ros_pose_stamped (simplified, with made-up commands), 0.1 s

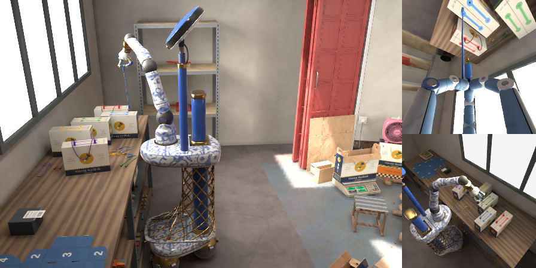R 371 -422 553, 34 -46 -82, 94 18 29, 1, tips 0 -9 133, 7 5 134, -7 4 134. Base. Camera -35 2240 1039, -6 -93 -36, -100 7 -1
pose: {position: {x: 0.3708, y: -0.4224, z: 0.5532}, orientation: {x: 0.638, y: 0.709, z: -0.059, w: 0.295}}
gripper: {position: 0.0009}
thumb: {thumb_x: 0.0000, thumb_y: -0.0088, thumb_z: 0.1329}
index: {index_x: 0.0073, index_y: 0.0045, index_z: 0.1338}
middle: {middle_x: -0.0068, middle_y: 0.0041, middle_z: 0.1343}
base: {forward: 0.0000, left: 0.0000, turn_left: 0.000}

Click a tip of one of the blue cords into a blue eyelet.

pose: {position: {x: 0.3922, y: -0.4223, z: 0.5274}, orientation: {x: 0.629, y: 0.721, z: -0.053, w: 0.284}}
gripper: {position: 0.0001}
thumb: {thumb_x: 0.0000, thumb_y: -0.0023, thumb_z: 0.1288}
index: {index_x: -0.0022, index_y: -0.0015, index_z: 0.1261}
middle: {middle_x: 0.0039, middle_y: -0.0022, middle_z: 0.1262}
base: {forward: -0.0001, left: -0.0001, turn_left: 0.000}
